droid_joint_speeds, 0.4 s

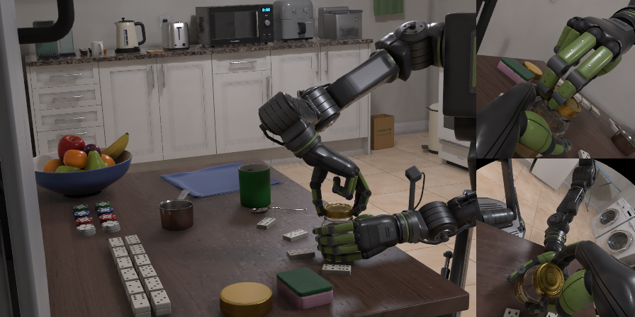R joints 59 34 -40 60 91 -107 -96, 512 -254 100, 2 3 -100, -45 89 2, 51, tips 15 13 124, 24 81 126, 6 78 126, -10 43 56, -22 41 51. L joints 44 -9 -80 50 82 15 41, 507 -285 48, 1 -98 -19, -99 2 -13, 45, tips 14 -9 126, 21 -74 124, 4 -66 125, -13 -72 122, -28 -78 109. Torso joints 368. Camera 1690 157 507, -86 -46 -24, -46 89 -4

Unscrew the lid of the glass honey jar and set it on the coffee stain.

[0.00, 0.00, 0.00, 0.00, 0.00, 0.00, 0.00, 0.19, -0.001, -0.032, -0.003, 0.000, 0.040, -0.002, 0.000, 0.041, -0.002, 0.000, -0.003, 0.011, -0.002, 0.000, 0.006, 0.00, 0.00, 0.00, 0.00, 0.00, 0.00, 0.00, 0.70, 0.000, 0.000, 0.000, 0.000, 0.000, 0.000, 0.000, 0.000, 0.000, 0.000, 0.000, 0.000, 0.000, 0.000, 0.000, 0.000]
